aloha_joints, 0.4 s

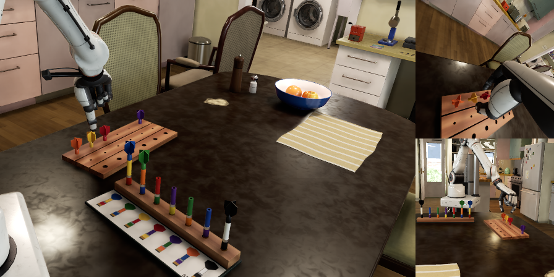R joints -48 21 110 41 20 -80, 433 499 108, 14 -3 -99, 19 98 0, 26, tips 21 33 176, 21 99 178, 9 61 105, -14 57 94, -30 56 84. Torso joints 460. Camera 102 -638 659, 50 74 -45, 85 -51 11
[-0.838, 0.374, 1.928, 0.724, 0.348, -1.394, 0.19, 0.021, 0.033, 0.176, 0.021, 0.099, 0.178, 0.009, 0.061, 0.105, -0.014, 0.057, 0.094, -0.030, 0.056, 0.084, 0.460]

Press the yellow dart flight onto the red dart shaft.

[-0.841, 0.412, 1.934, 0.831, 0.309, -1.477, 0.14, 0.021, 0.037, 0.176, 0.021, 0.095, 0.178, 0.009, 0.062, 0.105, -0.014, 0.057, 0.093, -0.029, 0.055, 0.084, 0.460]
